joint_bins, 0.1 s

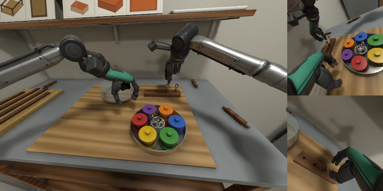R joints 113 23 -73 74 -121 83 -131, 712 -66 108, 1 0 -100, 100 0 1, 23, tips 15 27 124, 23 66 125, 6 66 125, -10 40 66, -22 39 60. L joints 113 57 -75 112 94 -69 8, 542 113 102, -1 -1 -100, -65 76 0, 45, tips 14 -17 124, 23 -76 125, 6 -76 125, -10 -41 66, -21 -40 59. Torso joints 93. Base. Camera 249 10 330, 81 10 -58, 10 -99 -4

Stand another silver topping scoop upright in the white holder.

128 128 128 128 128 128 128 62 128 128 128 128 128 128 128 128 128 128 128 128 128 128 128 129 129 125 122 138 129 109 118 128 128 128 128 128 128 128 128 128 128 128 128 128 128 128 128 128 128 128
